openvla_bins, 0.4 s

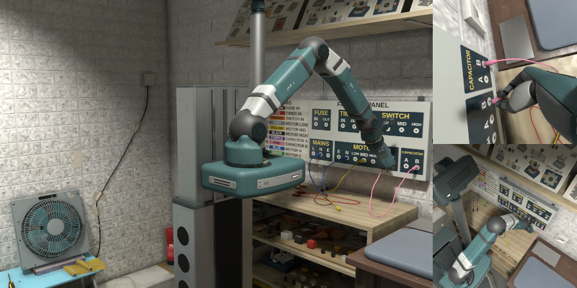R 676 81 1523, 45 33 83, 22 86 -47, 0, tips 14 36 125, 16 56 126, 6 45 63. Base. Camera 457, -1 -99 -14

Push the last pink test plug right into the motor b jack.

129 128 129 128 128 128 0 128 130 127 129 126 127 128 128 128 128 128 128
